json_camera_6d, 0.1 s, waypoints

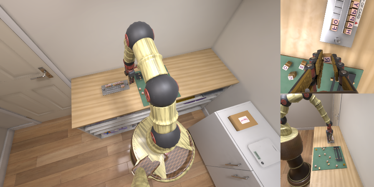R -89 -122 1110, -2 44 90, -52 -77 37, 21. Base. Camera 1015, 0 -48 -88
{"arm": {"position": [-0.089, -0.122, 1.110], "rotation": [-0.852, 0.460, -0.249, -0.522, -0.769, 0.369], "gripper": 0.021}, "base": [0.000, 0.000, 0.000]}

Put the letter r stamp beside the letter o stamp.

{"arm": {"position": [-0.172, -0.101, 1.103], "rotation": [-0.929, 0.324, -0.179, -0.369, -0.849, 0.379], "gripper": 0.017}, "base": [0.000, 0.000, 0.000]}
